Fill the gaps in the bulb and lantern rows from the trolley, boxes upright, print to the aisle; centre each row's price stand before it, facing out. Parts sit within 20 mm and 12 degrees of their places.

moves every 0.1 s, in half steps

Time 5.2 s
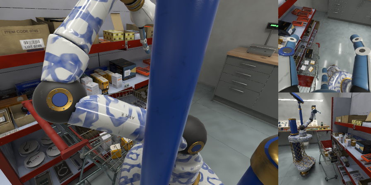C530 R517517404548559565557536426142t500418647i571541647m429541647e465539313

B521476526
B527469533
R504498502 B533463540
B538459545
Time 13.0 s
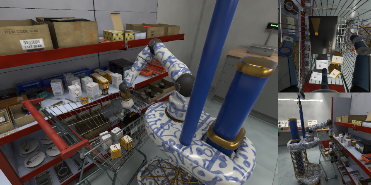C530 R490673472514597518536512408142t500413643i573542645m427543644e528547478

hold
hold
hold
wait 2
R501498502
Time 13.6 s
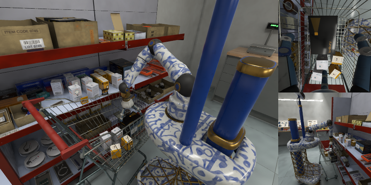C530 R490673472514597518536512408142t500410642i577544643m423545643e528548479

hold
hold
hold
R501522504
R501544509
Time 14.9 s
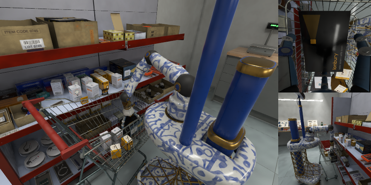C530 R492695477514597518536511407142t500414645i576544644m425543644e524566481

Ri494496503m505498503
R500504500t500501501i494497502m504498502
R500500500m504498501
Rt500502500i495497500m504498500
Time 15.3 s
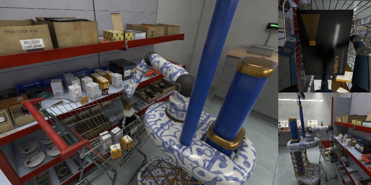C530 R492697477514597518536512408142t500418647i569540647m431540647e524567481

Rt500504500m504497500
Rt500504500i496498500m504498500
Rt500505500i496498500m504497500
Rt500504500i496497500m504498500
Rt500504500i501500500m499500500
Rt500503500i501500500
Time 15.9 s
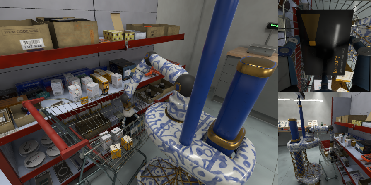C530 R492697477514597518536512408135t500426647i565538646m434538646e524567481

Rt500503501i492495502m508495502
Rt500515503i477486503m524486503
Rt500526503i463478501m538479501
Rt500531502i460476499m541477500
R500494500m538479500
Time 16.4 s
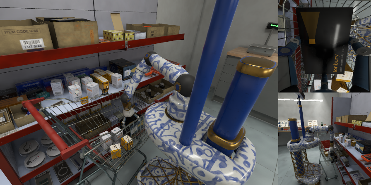C530 R492697477514597518536512408125t500428648i560536647m440534648e524567481

R500470500i463476498m536480499
R499440498i464475498e518450502
R494414495500502500500m535479499e523432498
R490396492e523420491
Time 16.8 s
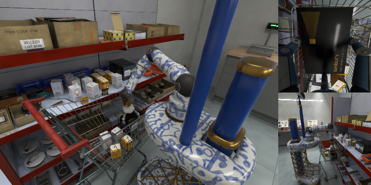C530 R491686477513598518536512407124t500429648i560536647m440534648e527558481

R486388490500502500500
R486386490i464473498
R484388491
R481388494498502501500e530430477
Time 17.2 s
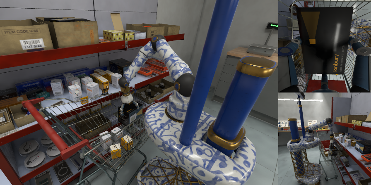C530 R488662475513598518535512407124t500429648i560536647m440534648e532539476

R482388498e536438478
R483388504i465472498
R485388510498502501500
R488388518
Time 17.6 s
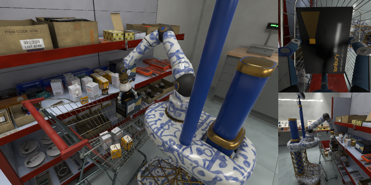C530 R485638476512598517534512407124t500429648i560535647m441534648e540525471

R492392530500502500500
R494396541501504502500e538468481
R502404555i465472498m533478499
R508414568501502502500
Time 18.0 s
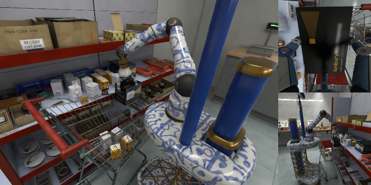C530 R484616484511598517532512406124t500429648i561535647m441534648e549517466

R515426580504504502500
R522436587504504502500
R527448594504502502500
R529458597506502501500i466471498
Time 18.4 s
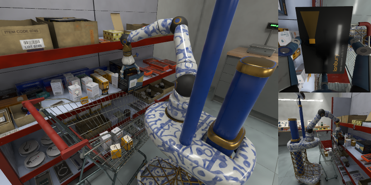C530 R488602503509598518529514405124t500428648i561535647m441534648e555516466

R531468600506504501500
R532474602506504501500e514526524
R533480604507504503500m531479499
R532484602507502503500
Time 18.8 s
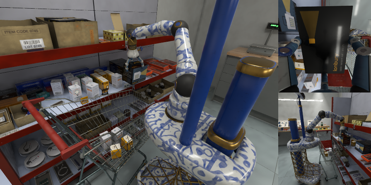C530 R496597525508598520527517405124t500428647i561534647m441533648e558521471

R531488603508502501500
R527494605
R519502604506502501500
R507510597507502503500
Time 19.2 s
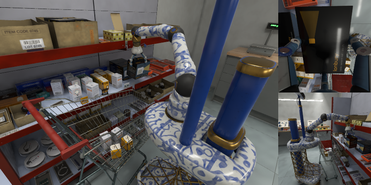C530 R502596548507597522525519405124t500428647i561534647m441533648e555531478

R494516572508502501500t501530502i465471498m530479500
R487518544
R489508520
Rt501530502m529479500
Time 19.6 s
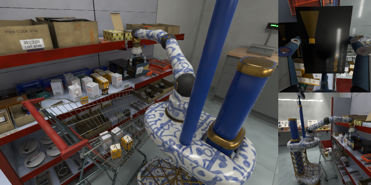C530 R500600560507597524524522405124t500428648i561534647m441533648e547540481

hold
hold
hold
R499496498t501530502i466470498m528479500
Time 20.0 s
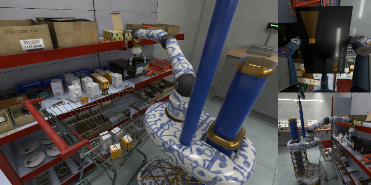C530 R500600560507597525524522406124t500428648i561534647m441533648e548540481

R496508501
R490530502503500500500
R487546502504500499500
R486550500504500499500e500520510
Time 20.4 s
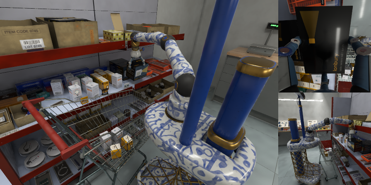C530 R498608560507596526524524406124t500428647i561534647m441533648e547542482

R486546500t501530502m527479500
R488542501
R490532502
R493522500
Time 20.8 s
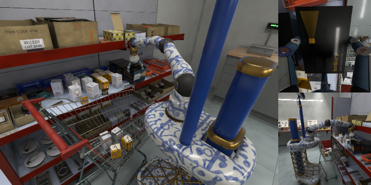C530 R496617561507596527524524406124t500428647i561534647m441533648e546547484

R496516501t501515502i482486502m513490501
Rt500501500i500500501m500500501
R499502498502500499500t500499500i501501500m499500500
Rt500499500i501500500m499501500
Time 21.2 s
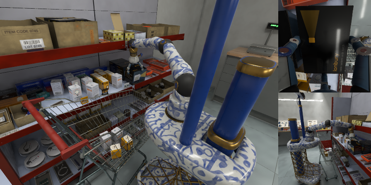C530 R495618561507596527524525406129t500425647i564536647m439533648e545548484

Rt500499500i501500500m498501500
R502498499t500499500m498502500
Rt500496501i507504500m492505500
Rt500491498i511507497m488508497
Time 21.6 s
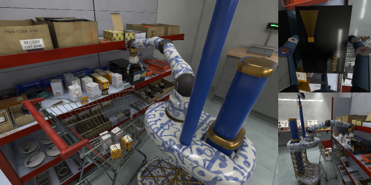C530 R495618561507596527524525406140t500420647i568538647m434537648e545548484

Rt500491497i508506497
Rt500492496
R500500500t500497499
Rt500501500i501501500m499501499
hold
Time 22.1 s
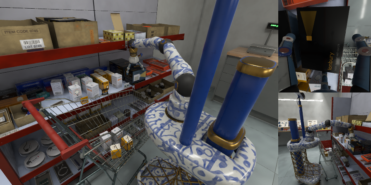C530 R495618561507596528524525406142t500412644i574543644m426542645e545548484

R500500500502500503500
R498502501506500505500
R498502501509502509500
R496504501510500510500
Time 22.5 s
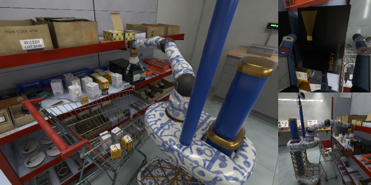C530 R495619561504595531523530407142t500414644i575543645m426543645e548546484

R494504499510500510500
R496504498510500510500
R497504500510500510500
R497506500510500510500
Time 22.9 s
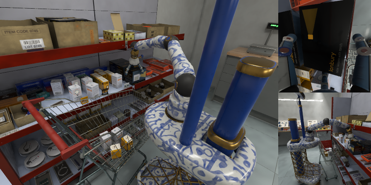C530 R494620561497592538520538410142t500414644i575543645m426543645e553542483

R493506500510500510500
R491504504509500509500
R487502509505500507500
R483500514502500503500
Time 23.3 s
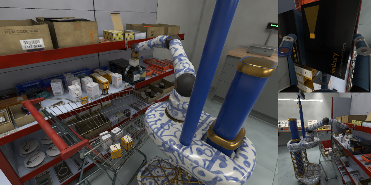C530 R492621563492590544517545412142t500414644i575543645m426543645e554541483

R481500518
R481500518
R485498513i497497501
R495492503i496497502
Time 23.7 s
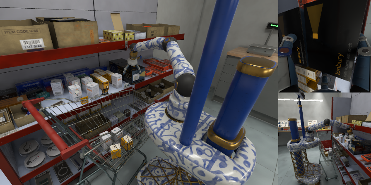C530 R488621566491590544517545412142t500414644i577545643m426543645e550545484

R502480489500500503500t500507503i496497502m505497502e516490499
R503468469494506509500t500512503i499499501m510494502
R488466448489512515500
R464470428485516520500m509495500
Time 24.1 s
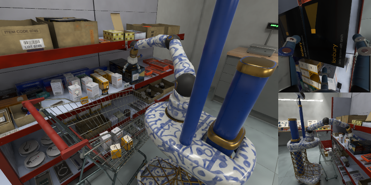C530 R487615560487590541510542410142t500424647i575543644m434538647e555540482

R444478417482518523500t500502500m510495500
R436486413479518522500t500504500m510494500
R435496411480518521500t500508500m511494500
R436502408480518521500t500508500m510494500e494486492
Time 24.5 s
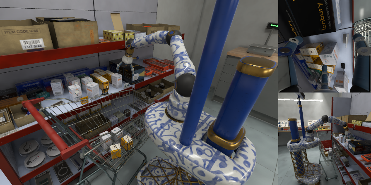C530 R473612541477592532491531405131t500430647i575544644m446531647e554533479

R436506408482516520500t500506500m510494500e493490493
R438510412484516519500t500505500m510494500
R440512410483516517500t500504500m510494500
R440514410483516517500t500504500m510494500
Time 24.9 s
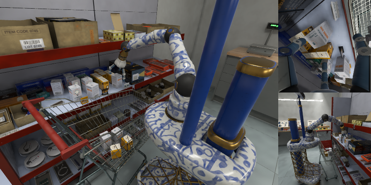C530 R459614521468592525475517405116t500438647i575544644m457525647e550530476

R441518412484516516500t500505500m510494500
R442522416486516515500t500505500m510494500e468496489
R452528431488514514500t500505500m511494500
R469532456491508511500t500505500m511494500
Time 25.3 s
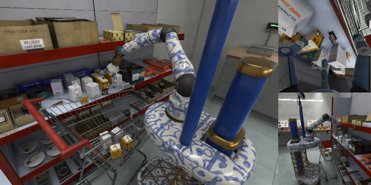C530 R447619504461590520462504407104t500443647i575544644m469518647e543529474

R485524479493504507500t500505500m509495500
R494512492t500505500m505497500
Rt500505500m503498500
Rt500505500
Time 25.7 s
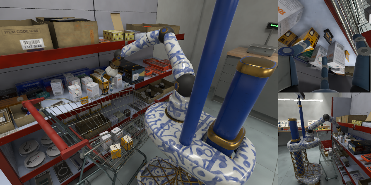C530 R444622501458589518460500408093t500449647i575544644m477513647e541530474

Rt500505500
Rt500507500
Rt500511500
Rt500512500
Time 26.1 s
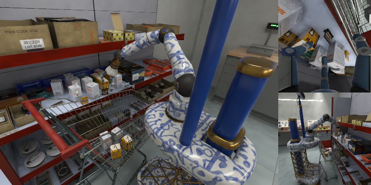C530 R444622501458589518461500408087t500457647i575544644m478513647e541530474

Rt500513500
Rt500513500
Rt500504498i491494504m506497498
Rt500511495i477486507m516491492
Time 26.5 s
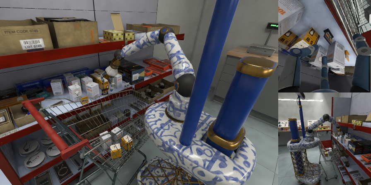C530 R444622501458589518461500408076t500472647i574543645m479512646e541530474

Rt500503500i495497502m499500500
Ri497498499m495503502
Ri498499497
Ri494497498
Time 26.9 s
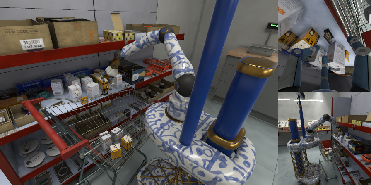C530 R444622501458589518461500408064t500475647i563536648m480512646e541530474

Ri492496499
Ri491495499
Ri490494500
Ri490494500
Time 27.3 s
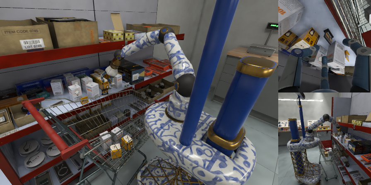C530 R444622501458589518461500408057t500475647i552530646m479512647e541530474

Ri489494500
Ri490494500
Ri490494500
Ri490494500
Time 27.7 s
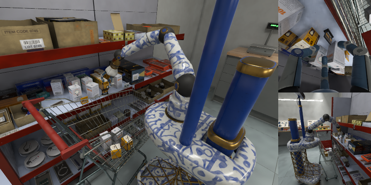C530 R444622501458589518461500408048t500475647i540523647m479512647e541530474

Ri490494500
Ri490494500
Ri490494500
R498502501t500502499i494496499m502499499
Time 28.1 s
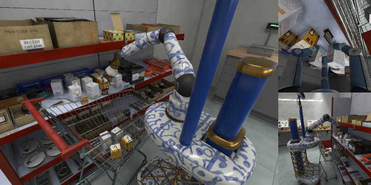C530 R444622501458589518461500408039t500475647i529516647m479512647e541530474

R493514505t500510496i489494496m513493494
R486530508t500499500i499500500m499500500
R484538509t500497501i498499501m497502501
R484538509i500500502m493504503
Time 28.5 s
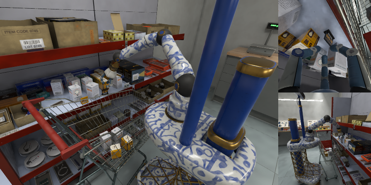C530 R442628502458589518461500408031t500477646i523513646m482511645e538534476

R489534505
R493528500
R496526498
R498524497t500502500i498499500m502499500
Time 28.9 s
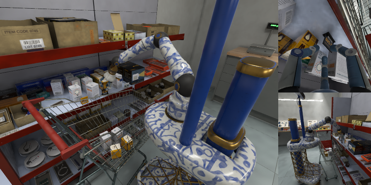C530 R440635503458589518461500408034t500475647i522513646m479512646e534538477

R498524497t500505500i496498500m504498500
R498522497
R499516498t500505500i496498500m504498500
Rt500505500i496497500m504497500
